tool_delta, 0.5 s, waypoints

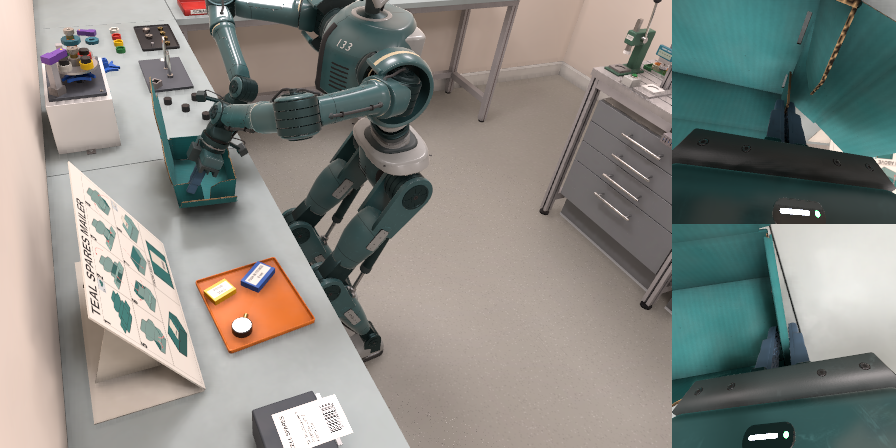R -297 874 1359, -52 86 -3, -32 -16 94, 14. L -294 857 1137, -43 88 -19, 33 -4 -94, 2. Base. Camera 915, 5 64 77, 100 -8 0

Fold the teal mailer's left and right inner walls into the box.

R500500501516500510490 L502501503498501503498 B499500500
